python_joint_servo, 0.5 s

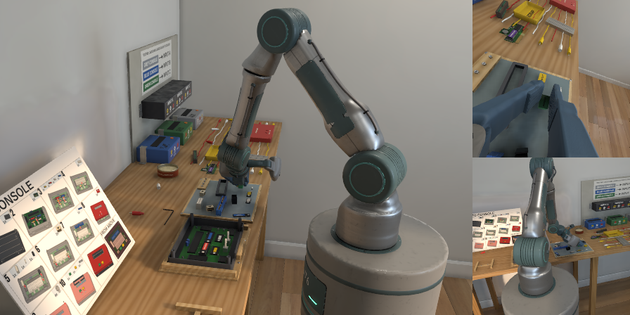R joints 45 36 130 -99 46 -23, 241 -460 39, -30 -70 -65, -93 35 5, 15. Torso joints 130. Base. Camera 590 947 660, -21 -91 -35, -98 21 4
arm.servo_j([0.788, 0.624, 2.263, -1.727, 0.796, -0.401])
arm.gripper.move(0.015)
torso.move(0.130)
base.move(0.000, 0.000, 0.000)

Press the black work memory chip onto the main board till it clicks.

arm.servo_j([0.595, 0.550, 2.446, -1.631, 0.847, -0.262])
arm.gripper.move(0.011)
